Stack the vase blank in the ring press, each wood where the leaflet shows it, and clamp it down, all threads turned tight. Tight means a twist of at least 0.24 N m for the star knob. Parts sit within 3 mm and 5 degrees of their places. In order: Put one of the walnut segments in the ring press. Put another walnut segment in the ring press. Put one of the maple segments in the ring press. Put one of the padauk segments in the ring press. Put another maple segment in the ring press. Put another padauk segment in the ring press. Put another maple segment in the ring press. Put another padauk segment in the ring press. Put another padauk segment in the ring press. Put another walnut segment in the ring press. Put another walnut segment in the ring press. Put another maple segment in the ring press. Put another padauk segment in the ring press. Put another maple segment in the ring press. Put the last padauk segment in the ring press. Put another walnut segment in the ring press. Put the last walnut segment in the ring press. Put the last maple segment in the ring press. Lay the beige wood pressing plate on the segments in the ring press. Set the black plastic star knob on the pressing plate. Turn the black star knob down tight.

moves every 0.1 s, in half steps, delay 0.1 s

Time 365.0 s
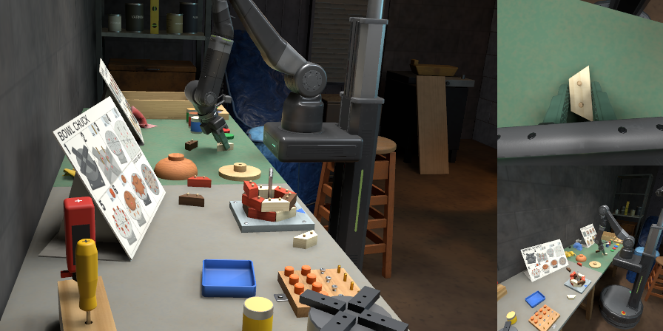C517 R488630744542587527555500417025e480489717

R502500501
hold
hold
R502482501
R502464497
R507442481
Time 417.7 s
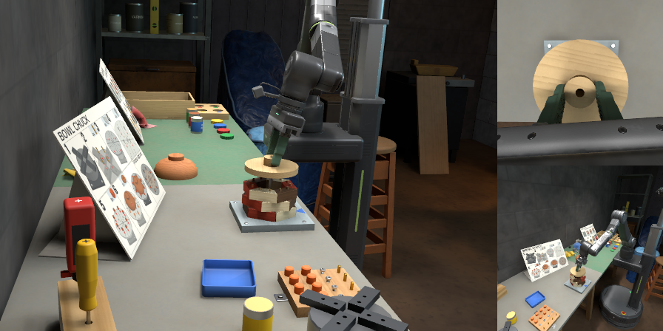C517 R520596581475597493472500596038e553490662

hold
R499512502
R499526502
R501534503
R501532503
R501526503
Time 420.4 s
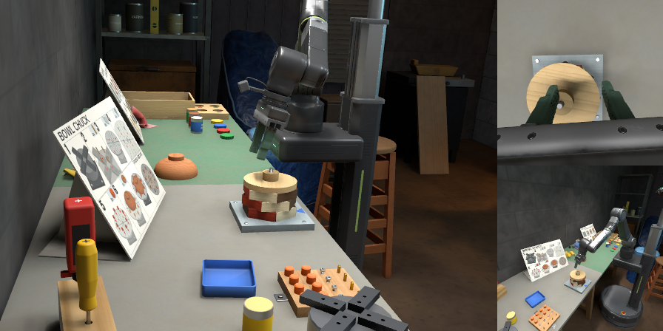C517 R503593594474596493478500597056e544484669

R395508575499520506500
R395508575499522506500
R397510576500524507500
R397510576500526507500
R397510576500526507500
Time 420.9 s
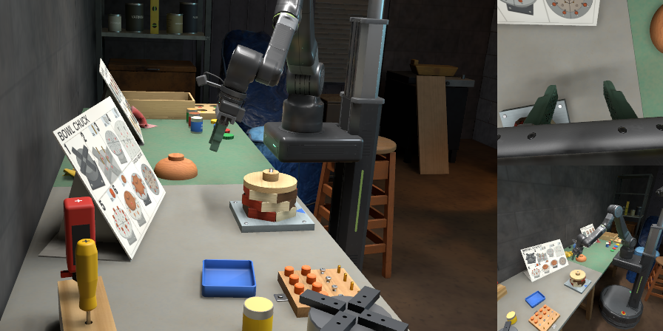C517 R477596613468595499496500600060e531482675

R399510577500524507500
R398510575500524507500
R397510576500526507500
R399510577502526508500
R399508577502526508500
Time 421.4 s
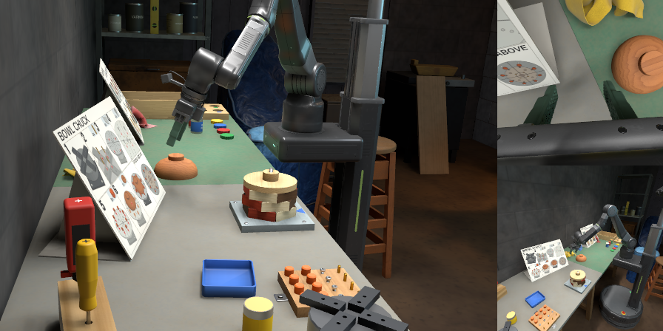C517 R446600636463592509523500597060e516484680

R399508577503524506500
R399510577503524506500
R399510577502526508500
R400508576502526508500
R400508576503524506500
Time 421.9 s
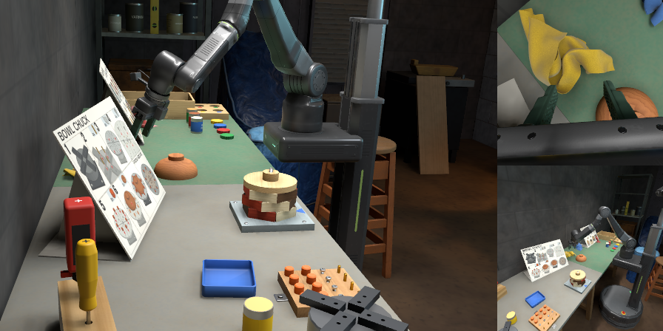C517 R420603656461590519544500590060e498491685

R399510577503524506500
R399510577503524506500
R402510577503524506500
R402512577504520505500
R403516575502516504500
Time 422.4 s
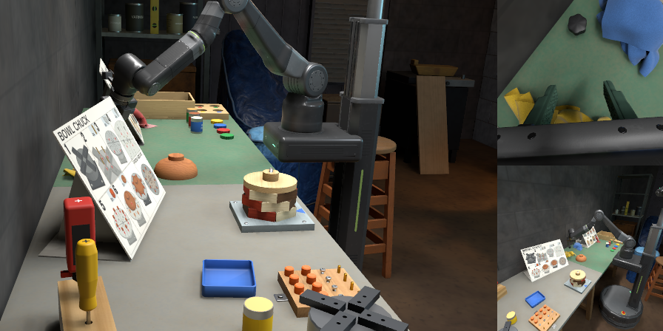C517 R390606680463587532565500576060e481503691

R408526569501512503500
R422532558501508503500
R450532538
R475528518
R493516508
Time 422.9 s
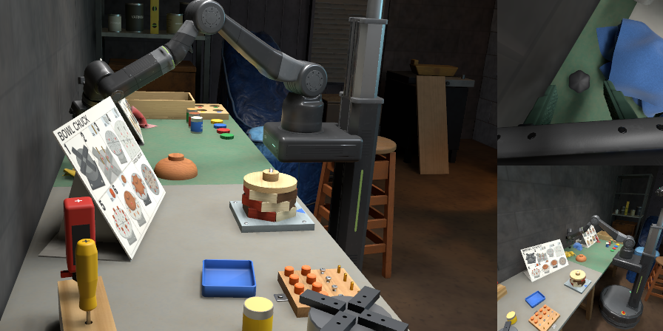C517 R372614693465587535570500572060e468517696

hold
hold
hold
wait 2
R503498499
hold
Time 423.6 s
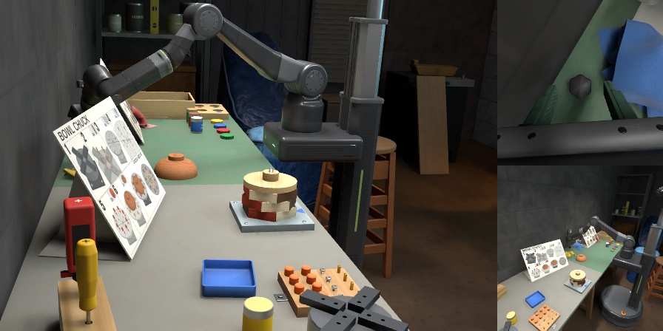C517 R372616693464587535569500572060e468518696

hold
hold
R501502503500492500500
R498510503500482500500
R494524506500468500500
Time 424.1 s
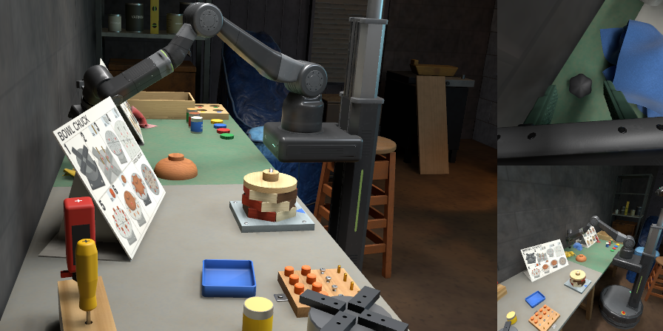C517 R371618693461587531562500578060e468517697

R490536508500456500500
R490544508499458502500
R494548506499464502500
R498540503500476500500
R498528503500490500460
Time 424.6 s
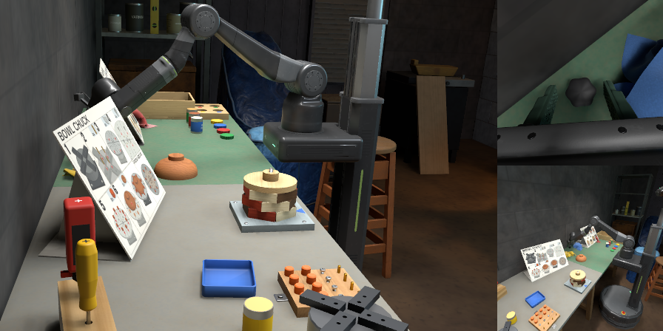C517 R369629695453587518535500594060e465519701

R499512502499498502460
R502502501499500502460
R503498502500500500460
R502498501500500500466
hold
